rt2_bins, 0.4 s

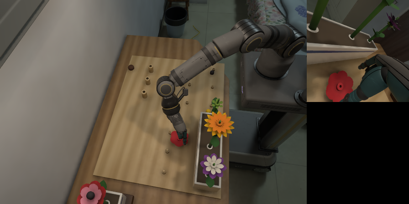R 433 381 76, 0 1 -100, -51 86 1, 55, tips 12 -7 104, 13 85 105, 5 36 63. Base. Camera 415 735 878, 16 -51 -85, -98 -18 -7

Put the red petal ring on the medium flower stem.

0 128 127 98 128 128 126 81 128 128 128 128 128 128 128 128 128 128 128 128
